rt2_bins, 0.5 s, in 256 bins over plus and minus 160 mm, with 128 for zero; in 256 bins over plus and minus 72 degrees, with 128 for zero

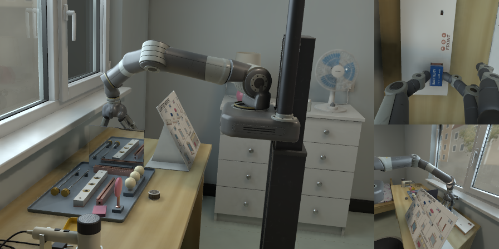R 657 -206 68, -4 -18 -98, -100 -1 4, 27, tips 0 -27 176, 30 100 174, 0 23 178, -30 99 175. Base. Camera 86 1724 653, 12 -96 -25, -99 -14 5

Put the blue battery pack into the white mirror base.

0 128 127 126 128 128 127 236 128 128 128 128 128 128 128 128 128 128 128 128 128 128 128
